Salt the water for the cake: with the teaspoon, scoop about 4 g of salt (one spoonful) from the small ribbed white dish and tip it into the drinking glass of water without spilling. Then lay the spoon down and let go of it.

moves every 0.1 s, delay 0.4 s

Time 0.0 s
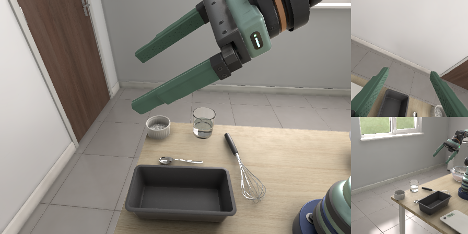C537 R483527307417554512494469595080

hold
R501504503500501499500
R502510507500501497495
R503521513501503493500
R506533521500504489496
R508542527500506486500
R510547531499506484495
R512549531499506484500
R514548531498506484496
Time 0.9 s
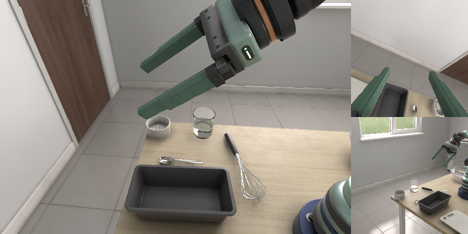C537 R485539315425564517495469595071

R515548531497506485500
R515548531497506486496
R517548530497506487500
R518547529497505488496
R518547528496505488500
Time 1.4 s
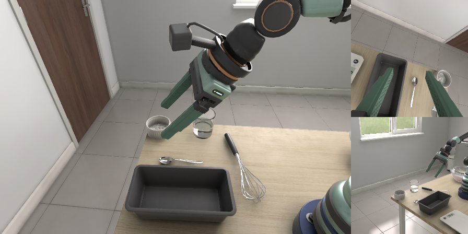C537 R491563329447582521496473596062

R519547528495505488497
R519546525495505489500
R517545521494504490500
R513542515494503490500
R508539510494502491500
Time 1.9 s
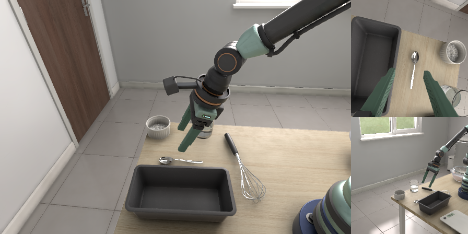C537 R500590345471594518500481598051

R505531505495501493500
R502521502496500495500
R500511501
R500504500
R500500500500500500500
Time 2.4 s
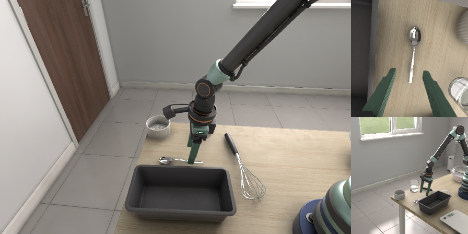C537 R506613352490599508503492600051

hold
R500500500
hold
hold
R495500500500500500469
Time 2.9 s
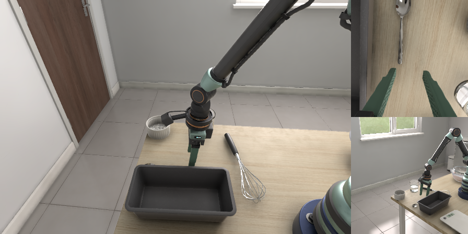C537 R506616352492599506503494600051

R489500499499501499500
R481500499498501498500
R474500498497501497500
R469500496497501496500
R468501494497500496500
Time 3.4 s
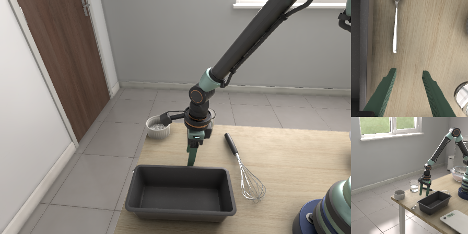C537 R503616352492600506503495600021

R473501491497499496500
R478502488498498496500
R487502489499498497500
R494502491499498499500
R498501495
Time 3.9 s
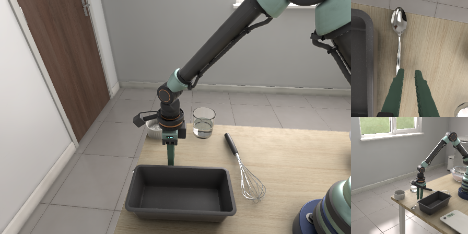C537 R487616348501600499503501600020

R499500498500499500500
hold
hold
R501503500
R501506500
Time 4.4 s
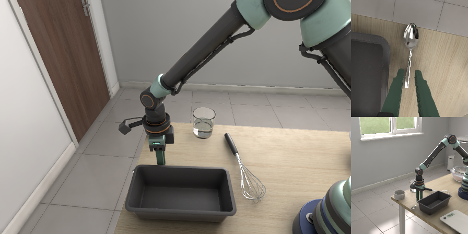C537 R484617345503600498500502600020

R500510500
R500512500
R500511500
R500508500
hold
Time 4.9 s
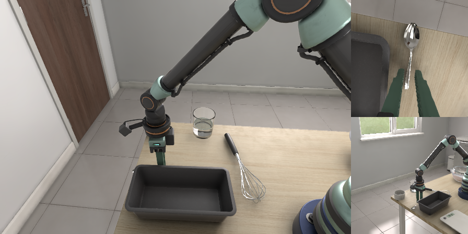C537 R484619345503600498500502600020

R500504500500500500480
hold
hold
hold
hold
hold
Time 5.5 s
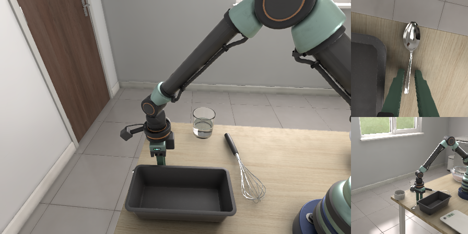C537 R484622345503600498500502600020

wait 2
R503502502500503500500
R506500507500508500500
R510498513500512500500
R512497516501515502500
R512498517503516504500
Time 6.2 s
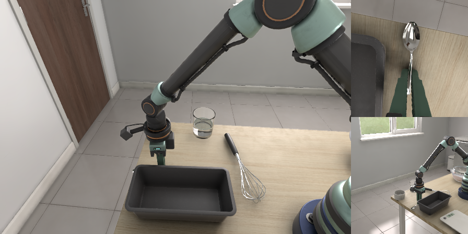C537 R484622345502600499502501600006

R512499517504517506500
R512500516505516508500
R512500516506514510500
R509500512509511513500
R505501508511507516500
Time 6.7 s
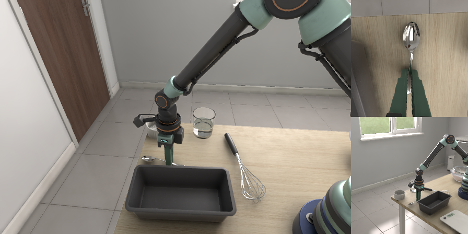C537 R491621354495600503533499594006

R503501505512504516500
R502499502512501515500
R501499500509500511500
R500500500505500506500
R499500500
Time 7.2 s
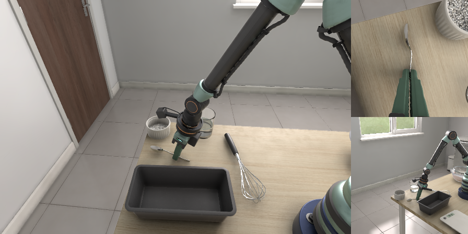C537 R494621359472594521548495588002

R499497500501499500500
R500484501502497499500
R502471505504493498500
R503463513509484495500
R505461520515476491500
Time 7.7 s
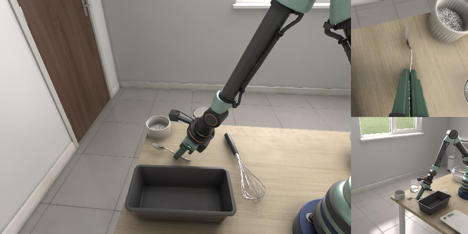C537 R495620360462588529548492587002

R504465528518470489500
R502472533520468488500
R500481537521468487500
R497488539521469486500
R493490539521468485500
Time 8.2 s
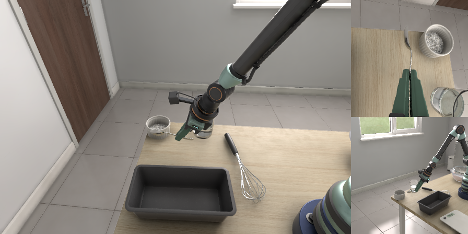C537 R496601368461586534513469594002

R491491536520468485500
R488490534521468484500
R484489531521467484500
R481489527521466483500
R480490523522466482500
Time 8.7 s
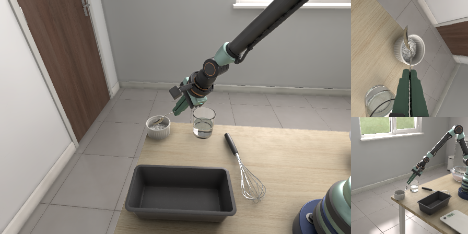C537 R493593388460581542449442564002

R478491518522465482500
R477493513522465482500
R479495507522467483500
R481497503521469484500
R486499501516477488500
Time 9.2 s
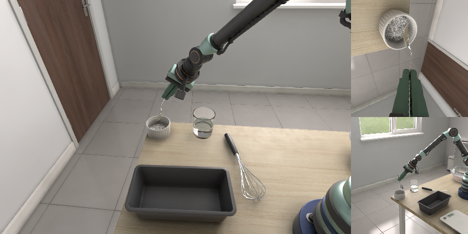C537 R483588402457576548412454493002

R491501499510485492500
R495500499505493496500
hold
hold
R501500500500500500500
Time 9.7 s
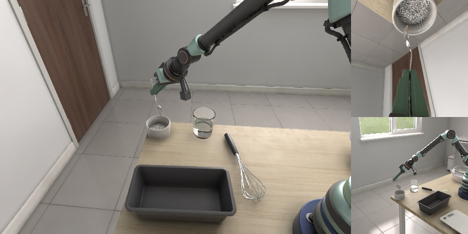C537 R474586404452572550421488441002

hold
R501499499499501500500
R504497495497504503500
R508495489494509506500
R516490480488517512500
R523486472482525517500
R526487467479529519500
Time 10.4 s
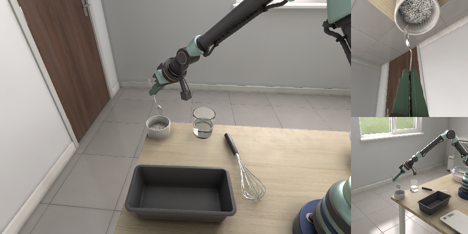C537 R474586404452572549421488440002

R528491464478531520500
R528505466479529519500
R527521468480528518500
R524534471482526517500
R523541472483525516500
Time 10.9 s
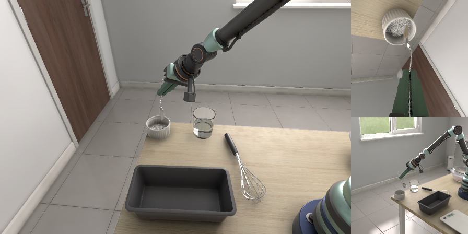C537 R487580388451573548415449491002

R522544473483524515500
R521543475484522514500
R516540481487519511500
R511536487489515509500
R505528493493509506500
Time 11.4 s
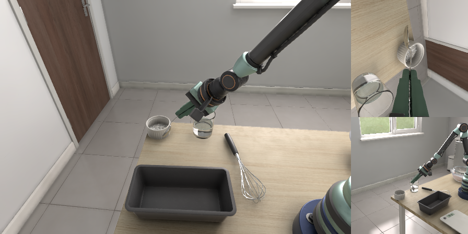C537 R500596373451573547442432545002

R502521498497504503500
R500513500
R500507500500500500511
R500503500
hold
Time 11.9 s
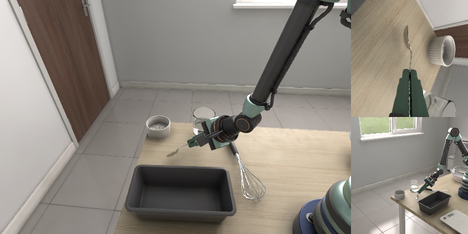C537 R506615366452574546469436571002

hold
R500500500499500499507
R501500499496500496500
R503499498492500492508
R503499497488500488500
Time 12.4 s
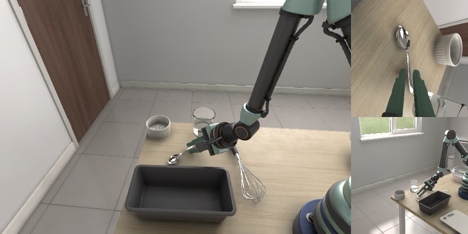C537 R506618366451574546470436571013

R504499496487500486506
R503499497486500486500
R503500498486500486500
R502498498486500485500
R500497499486500485500
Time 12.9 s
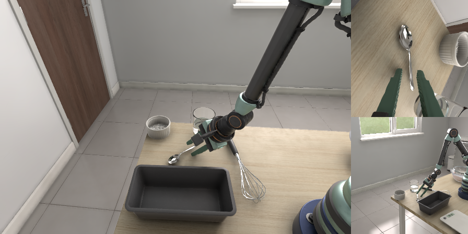C537 R507618365463586535462452579034

R499497500487500487500
R500497500490500490503
R501498500495500494500
R501500500498500498500
hold
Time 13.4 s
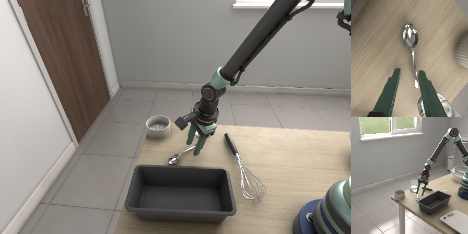C537 R508616364489599511453485587034

hold
hold
hold
R498501502500495499494
R496502504499489498486
R495504505498486497500
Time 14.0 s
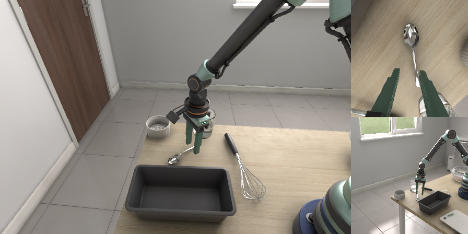C537 R508616364497600503452495588037

R494507506498485498500
R496510504499489499500
R499512501
R500511500
R500508500500500500500
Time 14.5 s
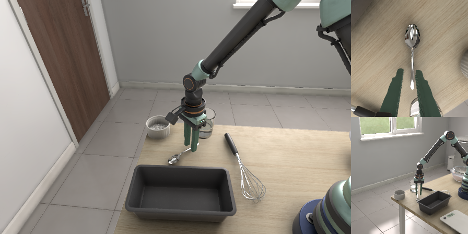C537 R506618366499600501436499577023

hold
R500503500500500500477
hold
hold
hold
hold
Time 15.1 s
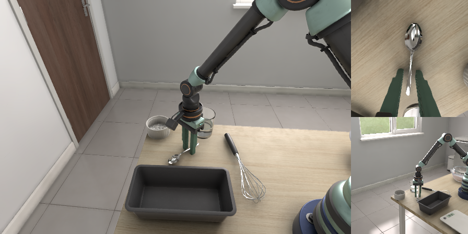C537 R505622367500600500433500574022

hold
R501503501500494500500
R502502502499487499500
R503501503499480499500
R503501503499474499500
R502500502498470499500
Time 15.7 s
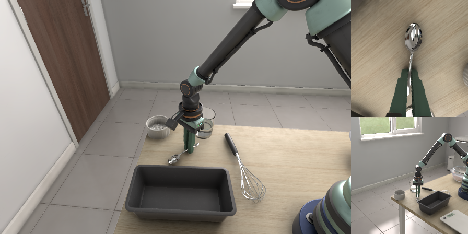C537 R505622367500600500428500570006

R500500500498469499500
R498499498498469500500
R497499497498469500500
R498499500497470499500
R499499502496470498500
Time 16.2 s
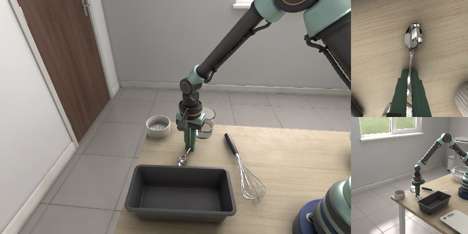C537 R506622368502600498403503524006

R499499502495470498500
R499500500494469498500
R500501497493470498500
R501501496492473498500
R501501498490478495500
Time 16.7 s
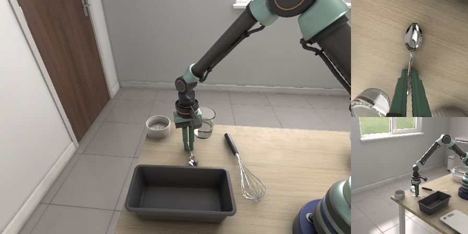C537 R505621368507600494404505472006

R501502499487483493500
R501502499486490490500
R500501500486496488500
R500501500489499490500
R501501500494500493500
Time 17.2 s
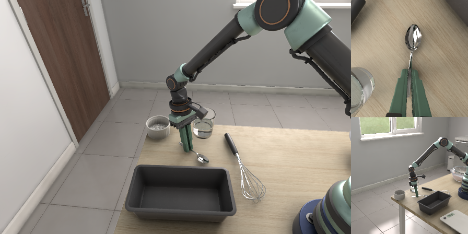C537 R505621367522595479428501430007

R501501499
R501499500
R499488501501501500500
R495475505503501502500
R487467513507500507500
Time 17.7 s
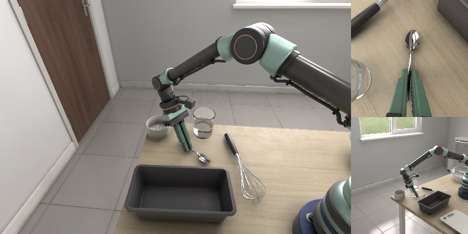C537 R505621367534588467430500428006

R480464521511500512500
R475465526515500516500
R472467529518500518500
R471469529519500519500
R473471528519500519500
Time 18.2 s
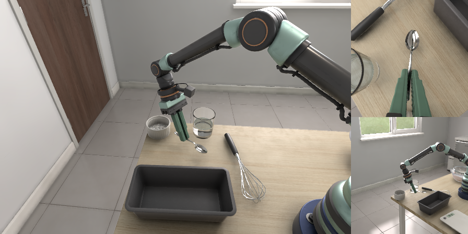C537 R499605373521595479430500429006

R475476527519500519500
R476483526519500519500
R477488524519500519500
R479492523519500519500
R481495522519500518500
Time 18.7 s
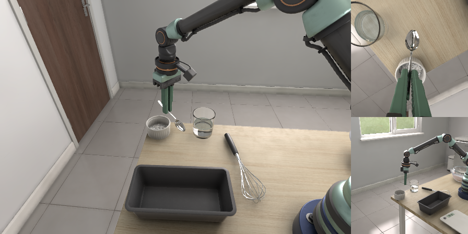C537 R485591387489599511430500429006

R483497519517500517500
R487497514513500513500
R492498509508500508500
R496499505504500504500
hold
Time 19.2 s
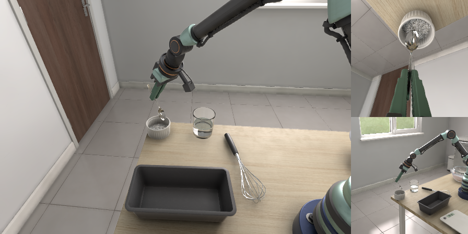C537 R474587400456579543430500429006

hold
R501505498502500502500
R502511497505500505500
R503518496507500507500
R504523496507500507500
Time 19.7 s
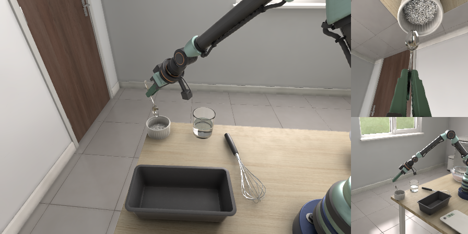C537 R472586402451572549430500429006

R503521497504500504500
R501516499501500500500
R498511502495500495500
R495507505489500490500
R494507506487500487500
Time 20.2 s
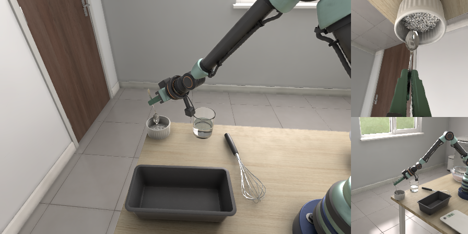C537 R473596400444561555430500429006

R495508506486500486500
R495509505486500486500
R496510505486500486500
R497510503486500486500
R499510501487500487500
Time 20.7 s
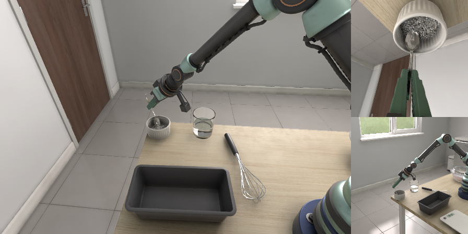C537 R471601403458580542430500429006

R502510499489500488500
R505509496490500490500
R506508494491500492500
R506506494493500493500
R505504495495500495500
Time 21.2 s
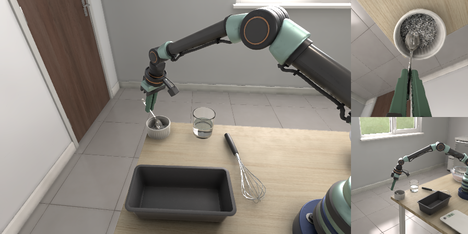C537 R470606404481596519430500429006

R504501496497500497500
R502496498498500498500
R501491500
R499487501
R497483502
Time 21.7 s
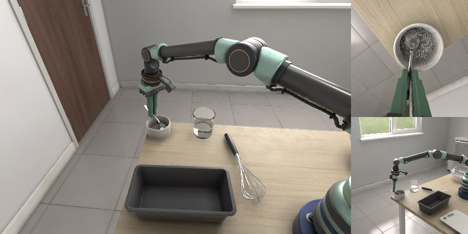C537 R473609401492599507430500429006

R494481502502500502500
R492482503503499503500
R492485503503499503500
R495490501502500502500
R498495500501500501500
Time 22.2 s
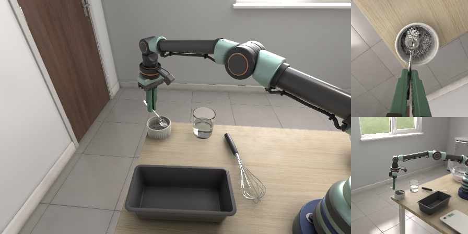C537 R471600402492599508430500429006

hold
hold
hold
hold
R500495501
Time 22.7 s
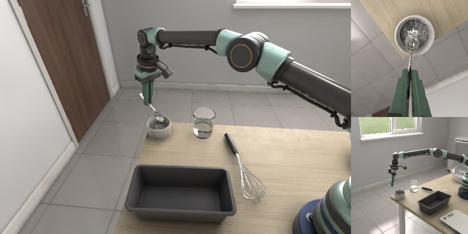C537 R469596402489599511430500428006

R502490501
R509484502499501499500
R517479504497503497500
R527478505496505496500
R535482506494506495500
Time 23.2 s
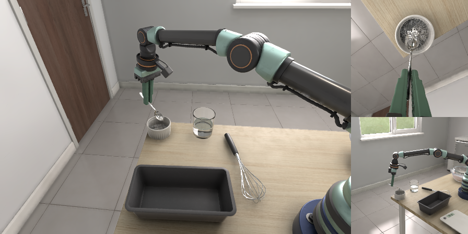C537 R470594403489599511430500428006

R539487506493506494500
R541494504492506493500
R542500502493507494500
R540502502495507496500
R529500501500505500500
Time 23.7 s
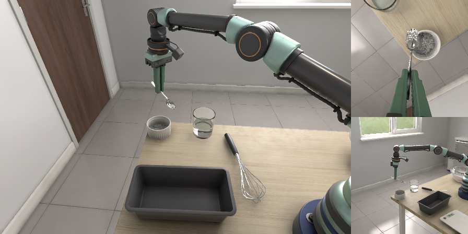C537 R485584406498600503424500435006

R519498500505503504500
R515496499508502505500
R515495499510502507500
R515494498513502508500
R514493497515502509500
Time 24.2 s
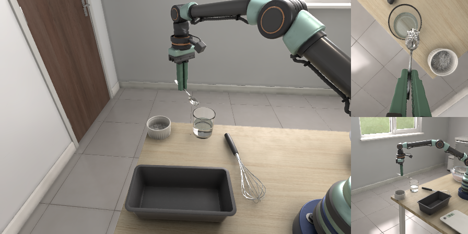C537 R503584407500600499418500443006

R513493494517502511500
R512494491518502512500
R511494489519501512500
R509495487520500512500
R509496486520500512500
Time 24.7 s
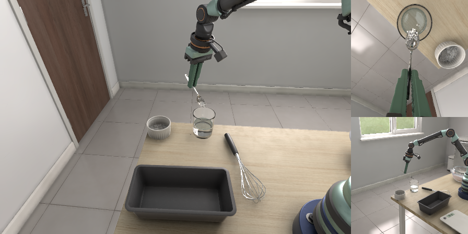C537 R511580405481594530415500447006

R509498486519500512500
R507499488515500509500
R505499491511500506500
R502500496506500503500
R501500499
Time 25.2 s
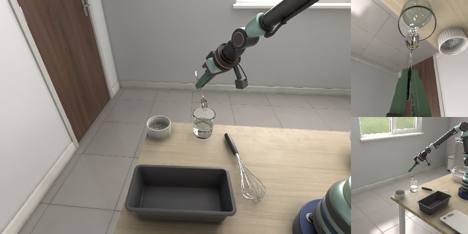C537 R516578399463572559415500447006

R500500500500500500500
R500500500
hold
hold
hold
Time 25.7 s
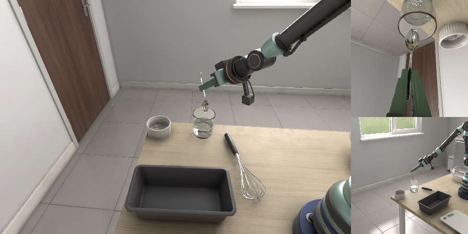C537 R518577396459563566415500447006

R497496503497500498500
R493491506493499496500
R482487509492498495500
R469485510493496496500
R457487509496493497500
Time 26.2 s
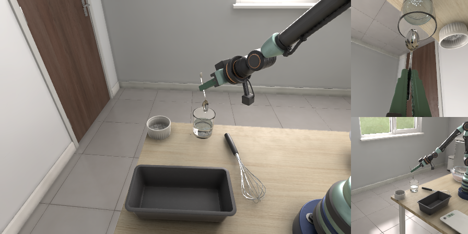C537 R517577397460565564415500447006

R450493506498492499500
R447503503499492500500
R449513500500492500500
R451523498500492500500
R454530496500493500500
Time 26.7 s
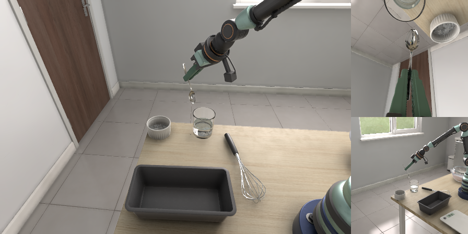C537 R499570401459574553421500439006

R460532495501494501500
R467532493503495503500
R481530493505497505500
R494528493506498507500
R499524495505499506500
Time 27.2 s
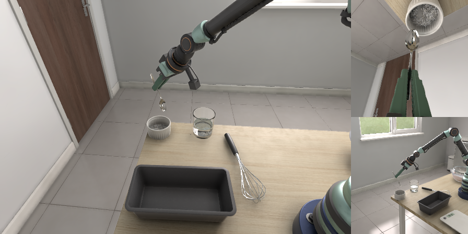C537 R474583401453575547430500429006

R501519498
R499513501497500497500
R497509503492500492500
R496508504489500488500
R495508505487500486500
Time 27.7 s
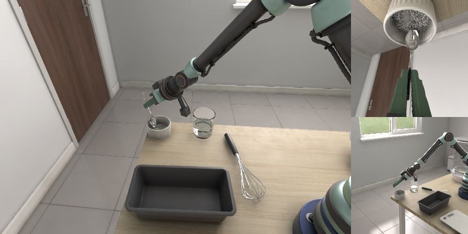C537 R469598398446567550432500427006

R495509505487500486500
R496510504487500486500
R498511501487500486500
R501511499487500486500
R504510496488500488500
